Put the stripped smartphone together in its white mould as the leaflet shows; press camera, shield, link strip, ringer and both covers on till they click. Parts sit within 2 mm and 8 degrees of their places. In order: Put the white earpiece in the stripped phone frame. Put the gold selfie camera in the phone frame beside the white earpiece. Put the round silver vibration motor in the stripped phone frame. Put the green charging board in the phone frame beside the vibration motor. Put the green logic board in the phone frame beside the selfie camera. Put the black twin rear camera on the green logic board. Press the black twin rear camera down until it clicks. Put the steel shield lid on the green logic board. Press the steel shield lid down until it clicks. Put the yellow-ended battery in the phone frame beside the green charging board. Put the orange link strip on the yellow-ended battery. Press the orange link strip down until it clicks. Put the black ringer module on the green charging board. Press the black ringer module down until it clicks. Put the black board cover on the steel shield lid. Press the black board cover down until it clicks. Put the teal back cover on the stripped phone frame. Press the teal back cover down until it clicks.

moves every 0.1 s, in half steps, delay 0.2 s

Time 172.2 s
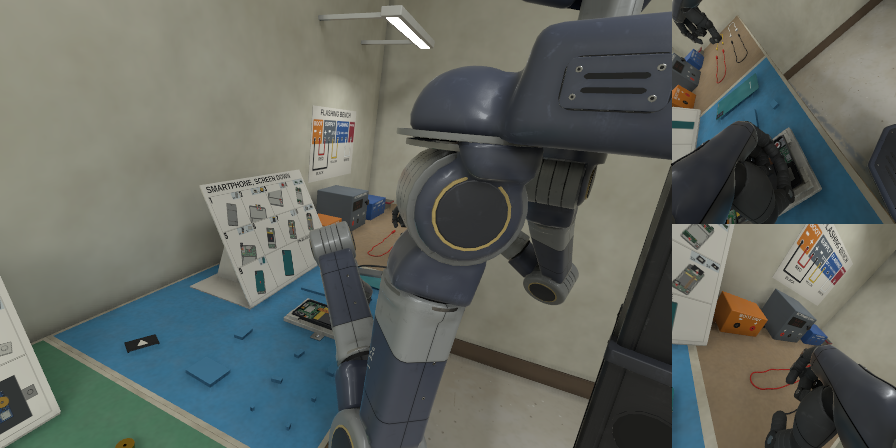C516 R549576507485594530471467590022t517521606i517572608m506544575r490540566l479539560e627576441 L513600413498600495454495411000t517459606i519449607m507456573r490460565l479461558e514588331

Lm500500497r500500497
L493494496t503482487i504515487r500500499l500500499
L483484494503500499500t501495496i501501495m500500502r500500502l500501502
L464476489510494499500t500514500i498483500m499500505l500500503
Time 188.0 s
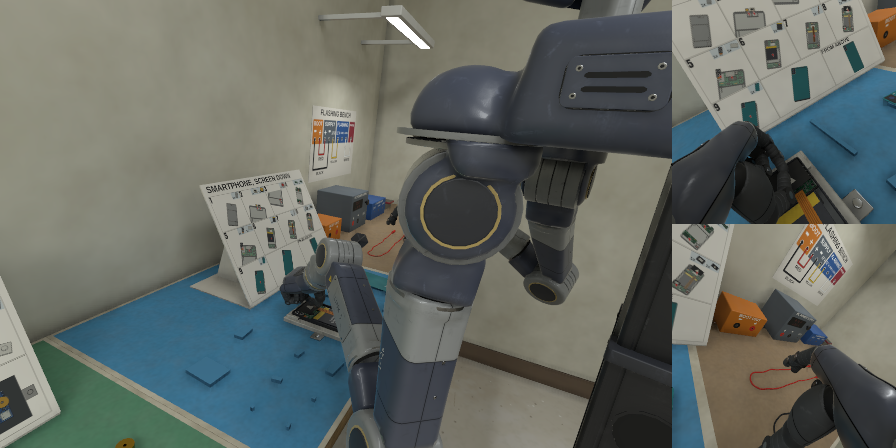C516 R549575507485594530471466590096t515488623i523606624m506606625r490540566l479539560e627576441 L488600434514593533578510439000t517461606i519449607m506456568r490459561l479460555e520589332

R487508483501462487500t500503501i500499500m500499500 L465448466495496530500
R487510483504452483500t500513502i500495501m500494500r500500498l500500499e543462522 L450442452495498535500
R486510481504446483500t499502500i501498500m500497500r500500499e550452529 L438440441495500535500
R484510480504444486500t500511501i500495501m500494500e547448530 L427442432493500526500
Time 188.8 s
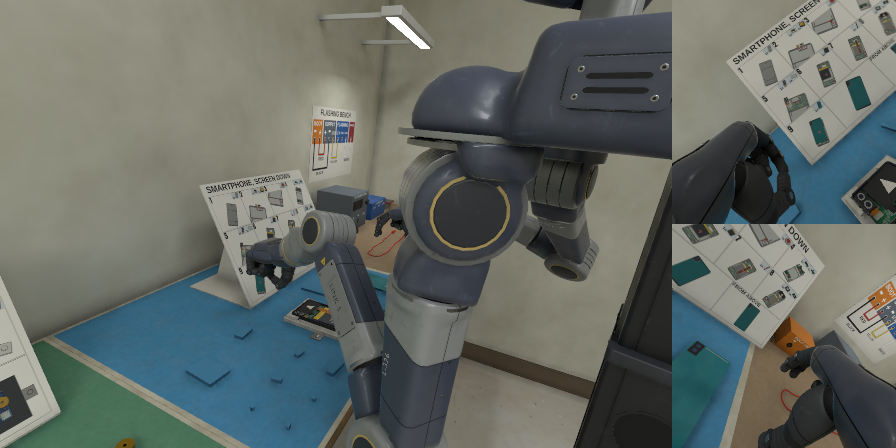C516 R543580500486596526419474553078t515502626i523595626m506595625r490540565l479539559e641562449 L466579415482595526572531438000t517461605i519449607m506456568r490459561l479460555e519589331

R487512480504442486500 L469496471497500505500t500498500
R486512481504442486500 L485500486
R485512483504442486500 Li500502499
R486512481502442485500 Lt501498499
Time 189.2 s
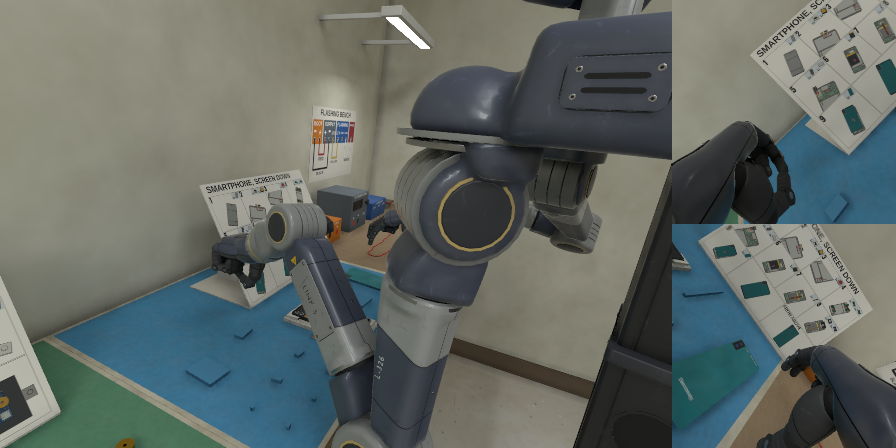C516 R540583496485596523402483511087t515496624i523598625m506598625r490540566l478539560e645549458 L455575405477595523569532436000t517461605i519449607m506456568r490459561l479460555e516588331

R484512480500442486500 L501500498
R484514480498444485500
R483514482495444485500
R483514482494442484500e432480547
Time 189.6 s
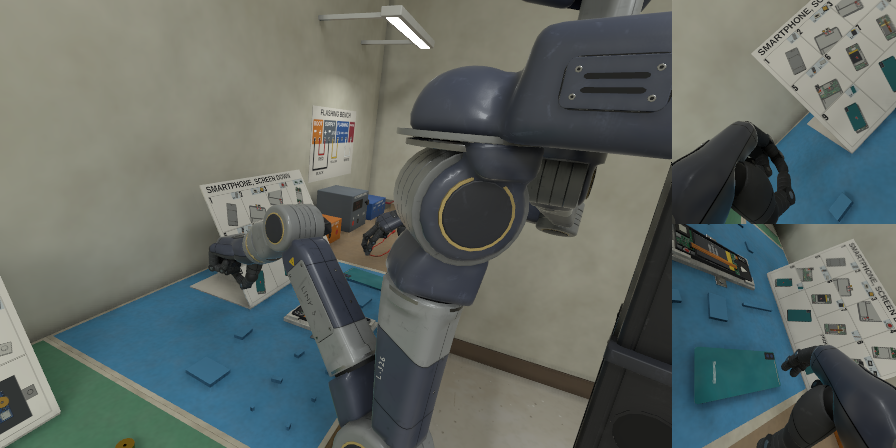C516 R536586493487597518406494468087t515496624i523598625m506598625r490540566l478539560e638543467 L454575405477595522569532436000t518461606i519449607m506456568r490459561l479460555e517588331

R481516481491444485500e424478544
R482516479488452485500 Le497498493
R482516479487460487500
R486516481490472489500
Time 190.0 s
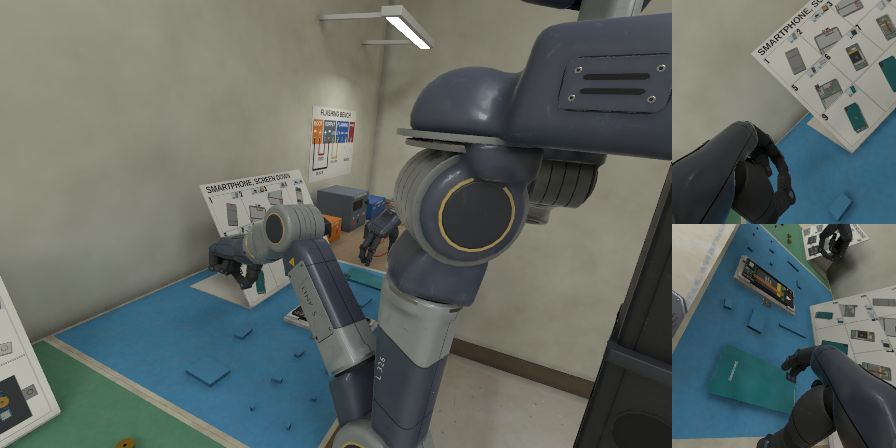C516 R533590489493599509428501431087t515496624i523598625m506598625r490540566l478539560e624540477 L454575405477595522569532436000t518461606i519449607m506456568r490459561l479460555e517588331

R488514485494484494500
R495510490
Lt500499499
hold
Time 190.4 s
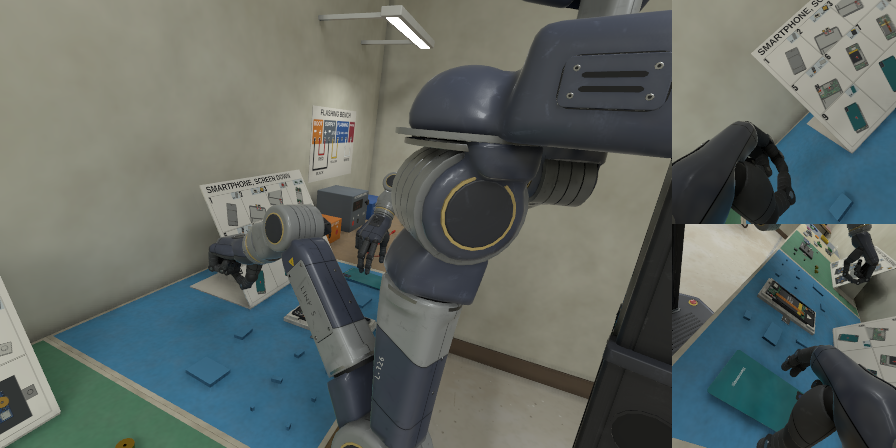C516 R529593485499600500445500416087t515496624i523598625m506598625r490540566l478539560e612539481 L454575405477595522569532436000t518461606i519449607m506456568r490459561l479460555e516588330

hold
R495520490501500498500
R491540480
R494540484
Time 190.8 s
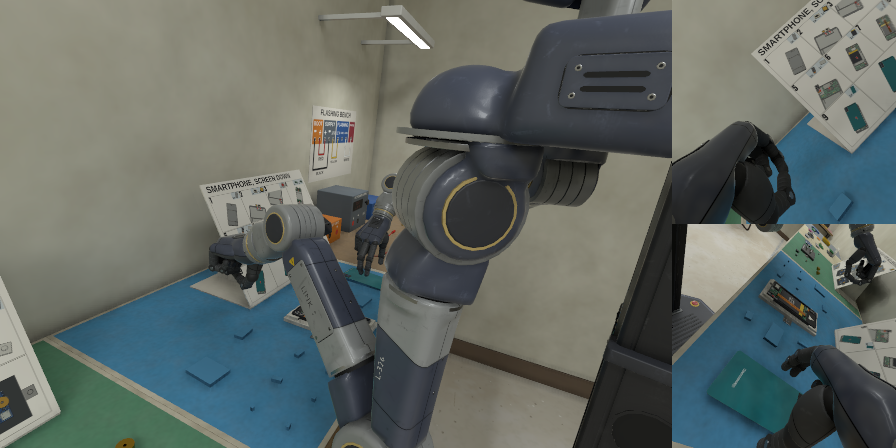C516 R529594484499600500446500416087t515496624i523598625m506598625r490540566l478539560e611539481 L454575405477595523569532436000t518461606i519449607m506456568r490459561l479460555e516588330

R499530494500500500500
R502516497
hold
Rm501500501
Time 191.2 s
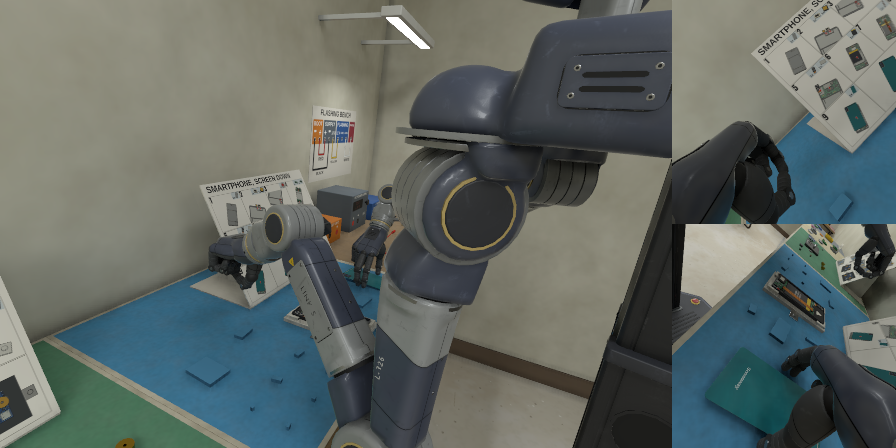C516 R528602482500600500446500416087t515496624i523598625m506597625r490540566l478539560e610543479 L454575405477595522569532436000t518461606i519449607m506456568r490459561l479460555e516588330

hold
Rt500504500i500495500m501495501
Rt500505500i500494500m500494501
Rt500505500i500494500
Rt500505500i500494500
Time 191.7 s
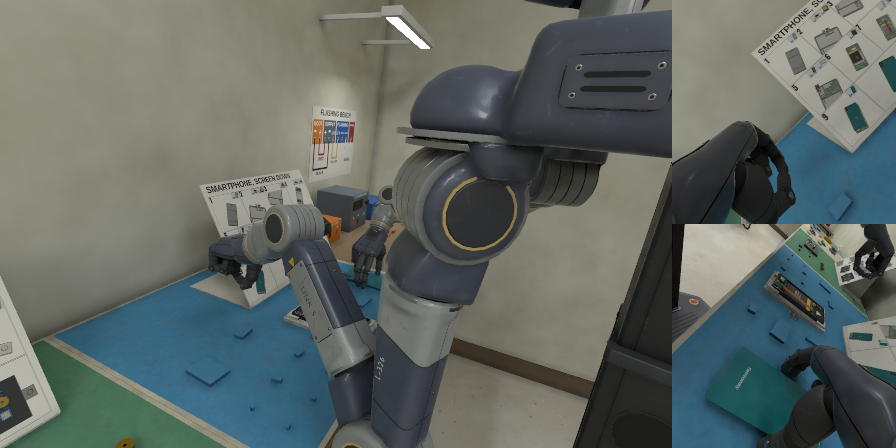C516 R528602482499600499446499416085t515497624i523596625m506597625r490540566l478539560e610544479 L454575405477595523569532436000t518461606i519449607m506456568r490459561l479460555e516588330

Rt500505500i500494500m500495500
Rt500505500i500494500
Rt500503500i500498500m501498500
Rt500508501i500496501m500497501r500501498l500500498
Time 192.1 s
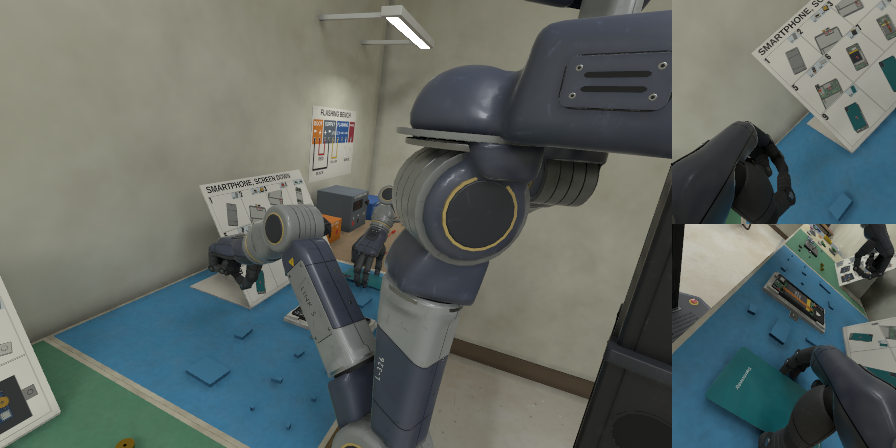C516 R528602481499600499446499416076t515502624i523589625m506595625r490540566l478539560e610544479 L454575405477595523569532436000t518461606i519449607m506456568r490459561l479460555e516588330

Rt501514501i500494501m500494501r500500497l501500497
Ri500493501
Rt501513500i499492500m500493500r500500497l501501497
R503500499i499490500r500500497
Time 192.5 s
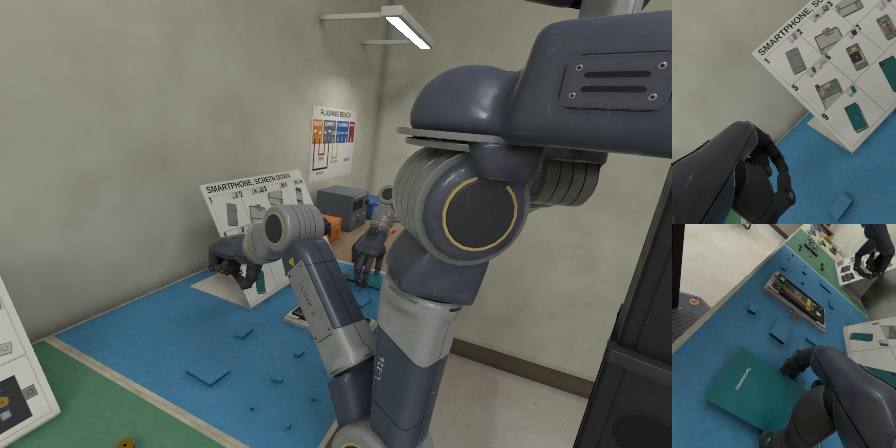C516 R528602482500600500446499416074t515503625i524589626m506595625r490540565l478539558e610544479 L454575405477595523569532436000t518461606i519449607m506456568r490459561l479460555e516588330

R502494501l501500498e500490504
R502486501t501512500i499489500r500500497l500500498e500484507
R501478498
R502482497i499490500r500501497l500500498
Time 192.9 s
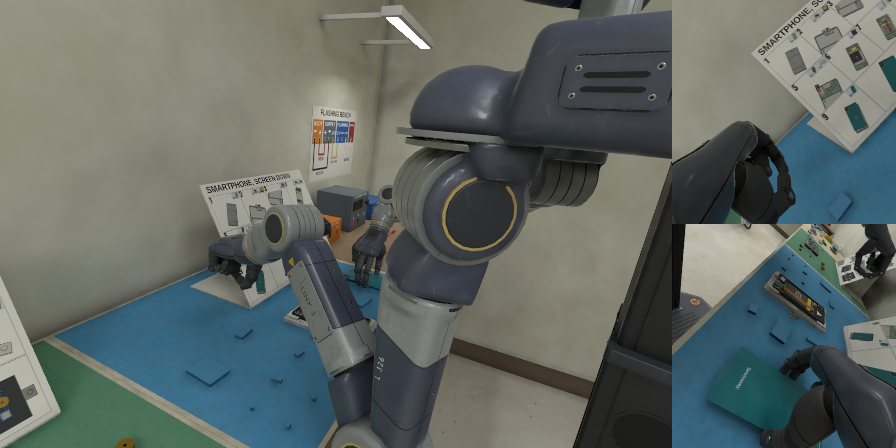C516 R528602482500600500446500416071t515504625i524589625m506591625r490540561l479540555e610543480 L454575405477595522569532436000t518461606i519449607m506456568r490459561l479460555e516588330

Rt502513500l500501498
hold
Rr500501498
R499496497
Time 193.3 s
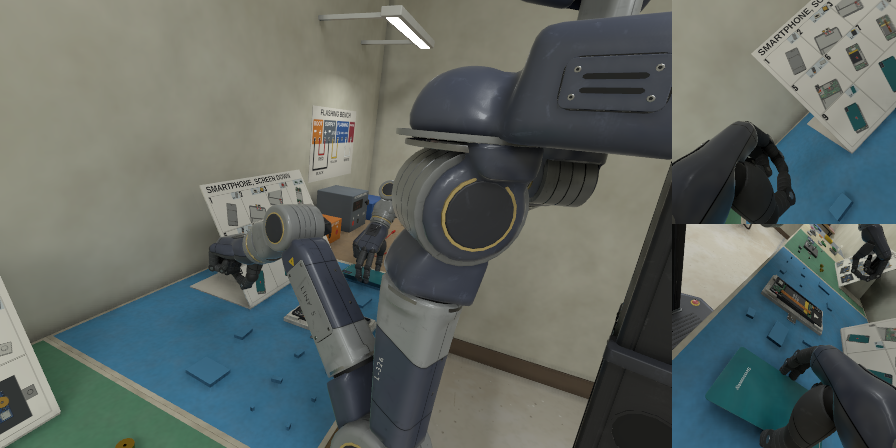C516 R528599482500600500446500416071t515504625i524589625m506591625r490541558l479540553e610541480 L454575405477595523569532436000t518461606i519449607m506456568r490459561l479460555e516588330

R498486492t501513500m500498500l500501499
R495472482502500504500r499501499 Lt500497500
R488458466510500511500
R481450448515498517500
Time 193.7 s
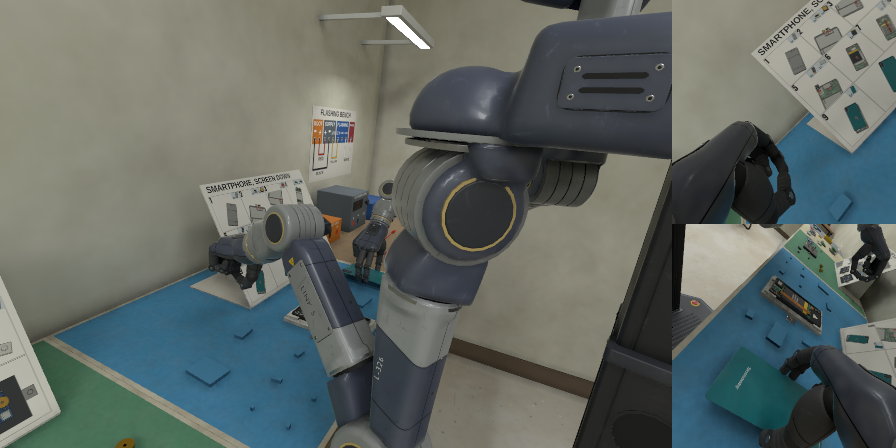C516 R528598481500600500446500416071t516504625i524589625m506591625r490542557l478541552e610541480 L454575405477595522569532436000t518461606i519449607m506456568r490459561l479460555e516588330

R472454428518496523500e525500494 Lt500499499
R466462412517496530500e520508491
R460474403511494528500e505516492
R457486399503494521500e481518497
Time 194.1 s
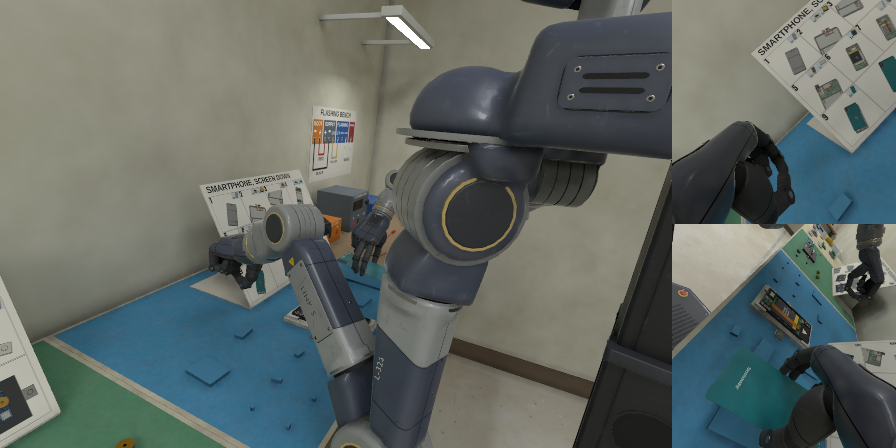C516 R523588471488599510447502415071t515504625i524589625m506591625r490542556l478542551e615540480 L454575405477595522569532436000t517460606i519449608m506456568r490459561l479460555e516588330

R454498400494494506500
R452506401488492493500
R451516405486492481500e400496512
R454526412485496471500
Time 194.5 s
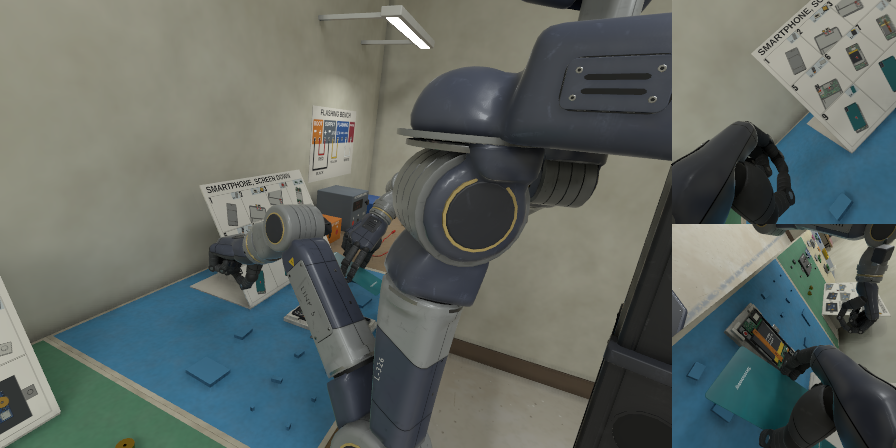C516 R513585450474596512450498413071t515504625i524589625m506591625r490542556l478542551e611543479 L454575405477595522569532436000t517461606i519449608m506456568r490459561l479460555e516588330

R461538423489498469500
R470544439493498474500
R481538462495498485500
R492528479499498494500
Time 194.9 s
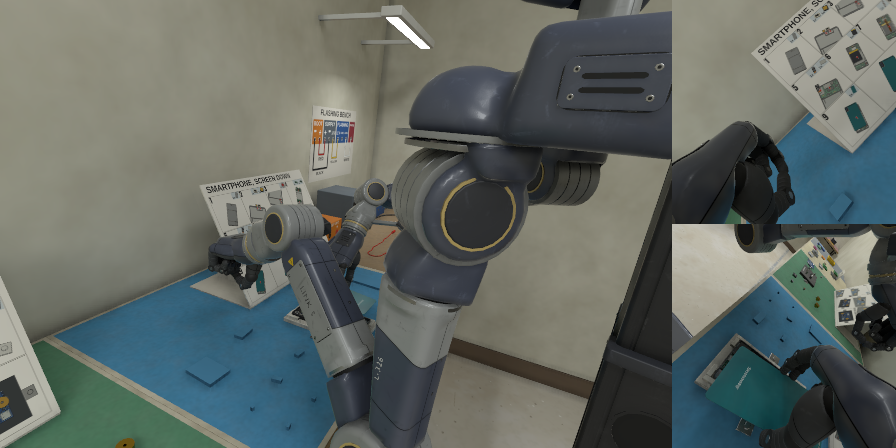C516 R503591430493600502453498412071t515504625i524589625m506591625r490542556l478542551e588543480 L454575405477595522569532436000t517461606i519449608m506456568r490459561l479460555e516588330

R499516490
hold
hold
hold
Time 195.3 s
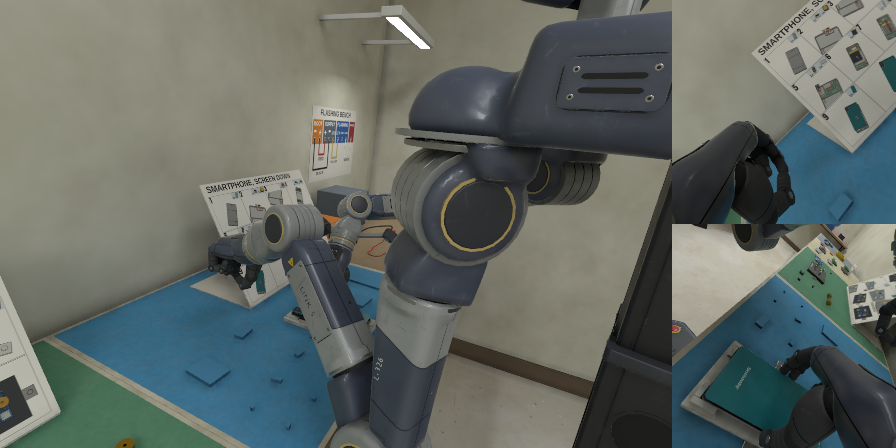C516 R501598424501600500454500411071t515504625i524589625m506591625r490542556l478542551e581545478 L454575405477595523569532436000t517461606i519449608m506456568r490459561l479460555e516588330

R501500498
R501502498500502500500
Lt501498499
hold
R501502498
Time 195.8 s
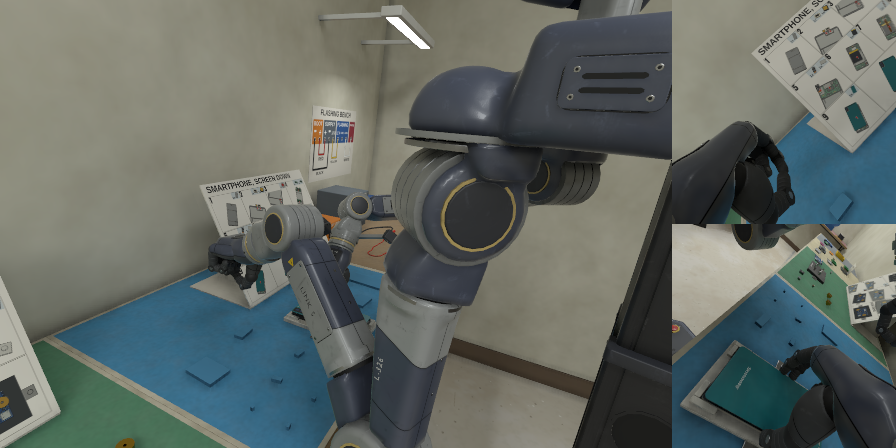C516 R501598424500600500454500411071t515504625i524589625m506591625r490542556l478542551e581545478 L454575405477595523569532436000t517461606i519449608m506456568r490459561l479460555e516588330

hold
hold
hold
hold
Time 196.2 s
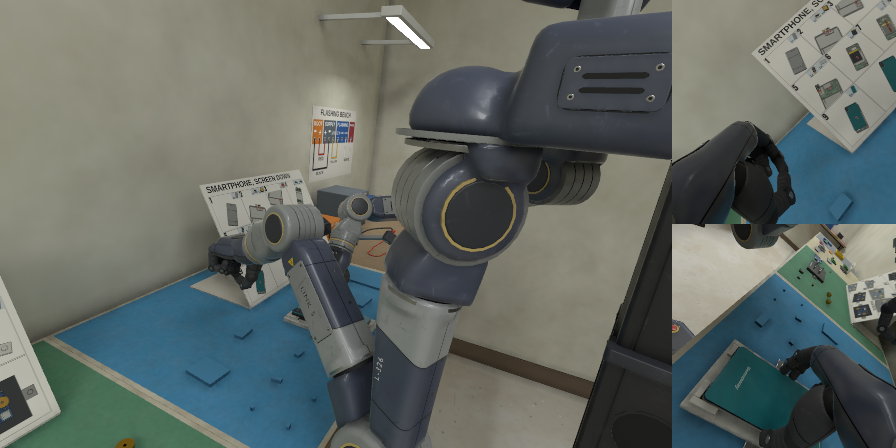C516 R501598424500600500454500411071t516504625i524589625m506591625r490542556l478542551e581546478 L454575405477595523569532436000t518461606i519449608m506456568r490459561l479460555e516588330

R504500498
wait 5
R503500499
hold
hold
Rt500509500i499492500m501498500r500501500
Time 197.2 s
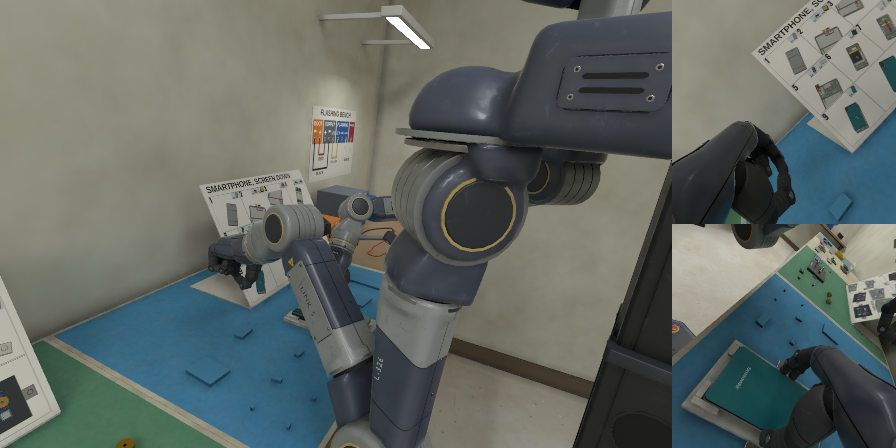C516 R501599424500600500454500411071t515504625i524589625m506591625r490542556l478542551e581546478 L454575405477595523569532436000t518461606i519449608m506456568r490459561l479460555e516588330

Rt500503500i500497500m500499500r500501500
Rt500499500i500501500m500501500r500499500
Rt500498500i500502500m500502500r500499500
Rt500497500i500503500m500503500
hold
Ri500502500
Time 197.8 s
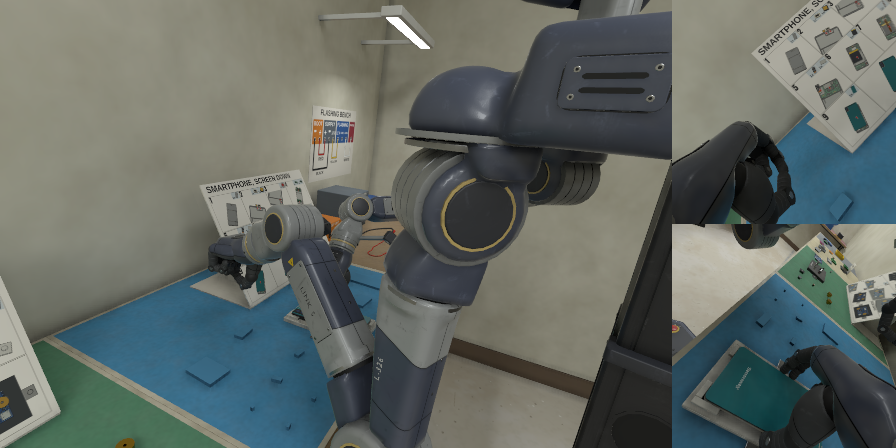C516 R501599424500600500454500411075t515502624i524591625m506592625r490542556l478542551e581546478 L454575405477595523569532436000t518461606i519449608m506456568r490459561l479460555e516588330

Rr500498503l500500503
Rr500499506l500499504
R501494498r500499505l501497504
R503486499r500500503l501498504
R506474506r500500502l500500503e502482508
